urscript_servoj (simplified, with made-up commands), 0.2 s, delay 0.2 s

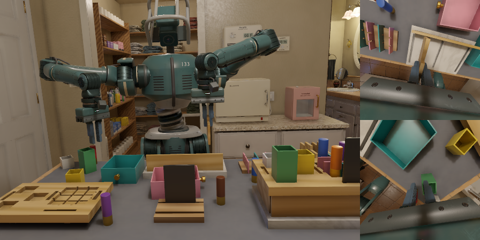R joints 115 68 -120 119 -85 80 -2, 386 -303 131, 0 0 -100, 77 -64 0, 19. L joints 115 28 -113 102 -69 77 58, 438 103 179, -3 1 -100, -14 -99 -1, 7. Torso joints 438. Base. Camera 1341 -57 365, -98 7 -18, 8 100 -4
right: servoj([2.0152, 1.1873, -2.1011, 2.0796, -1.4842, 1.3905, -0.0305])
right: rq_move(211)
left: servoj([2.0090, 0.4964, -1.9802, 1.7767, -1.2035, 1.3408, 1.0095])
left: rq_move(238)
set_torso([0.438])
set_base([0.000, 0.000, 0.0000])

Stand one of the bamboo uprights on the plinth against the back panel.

right: servoj([2.0167, 1.1883, -2.1001, 2.0800, -1.4825, 1.3920, -0.0313])
left: servoj([2.0108, 0.2134, -1.9046, 1.6369, -1.1142, 1.3510, 1.1411])
left: rq_move(254)
